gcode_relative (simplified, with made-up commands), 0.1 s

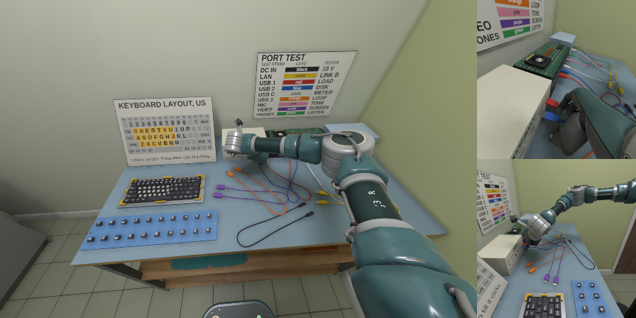R 662 -130 45, 43 1 -90, -1 -100 -1, 4, tips 17 33 107, 18 59 109, 6 45 63, -10 43 55, -22 42 51. Base. Head -4 45. Camera 136 -8 572, 70 -5 -71, -7 -100 0

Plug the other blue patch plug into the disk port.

G91 G1 X1.9 Y0.1 Z0.3 A0.0 B0.0 C0.0 S0.0
